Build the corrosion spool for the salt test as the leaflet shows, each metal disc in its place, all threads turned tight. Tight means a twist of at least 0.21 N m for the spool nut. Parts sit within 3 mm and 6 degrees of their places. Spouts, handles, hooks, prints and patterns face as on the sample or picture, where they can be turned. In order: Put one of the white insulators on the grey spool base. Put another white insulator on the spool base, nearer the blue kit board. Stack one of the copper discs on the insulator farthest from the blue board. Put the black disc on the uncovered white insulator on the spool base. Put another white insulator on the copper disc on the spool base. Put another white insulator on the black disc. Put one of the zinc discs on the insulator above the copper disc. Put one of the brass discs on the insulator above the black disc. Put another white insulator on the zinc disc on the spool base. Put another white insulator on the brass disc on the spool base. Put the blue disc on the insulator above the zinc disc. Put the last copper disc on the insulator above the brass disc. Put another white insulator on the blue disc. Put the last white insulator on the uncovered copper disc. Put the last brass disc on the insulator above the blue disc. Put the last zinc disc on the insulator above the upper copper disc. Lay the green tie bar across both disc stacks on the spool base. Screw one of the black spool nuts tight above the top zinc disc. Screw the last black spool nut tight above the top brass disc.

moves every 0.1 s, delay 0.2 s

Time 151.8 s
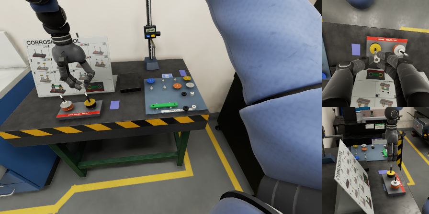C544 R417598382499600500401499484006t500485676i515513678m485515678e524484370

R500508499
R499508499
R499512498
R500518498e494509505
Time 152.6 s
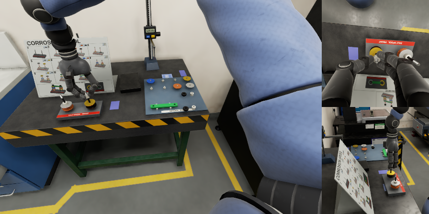C544 R417613382499600500401499484006t500485676i515512678m485515678e522491374

R500505498t500502499i500499499m500498499
Rt500499500i500501500m500501500
R499499499t500498500i500502500m500502500
Rt500497500i500503500m500503500
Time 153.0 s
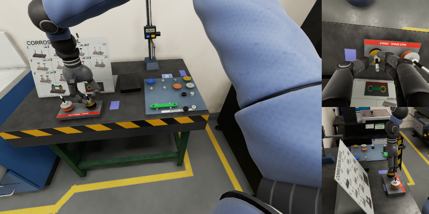C544 R418617381499600500401499484008t500484676i515513678m485516678e522494375

Rt500497500i500503500m500503500
Ri500503500
Rt500499500i500504500m500501500
Ri500503500m500499500
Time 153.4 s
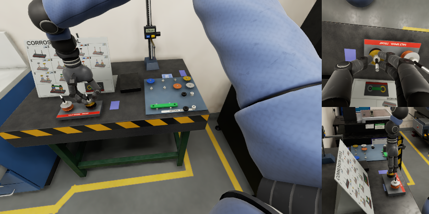C544 R417617382499600500401499484014t500481676i515516678m485519678e522494375

Ri500502500m500499500
hold
Rt500499500
hold
R500496499t500495500i500504500m500504500
R500484499t500487500i500512500m500513500
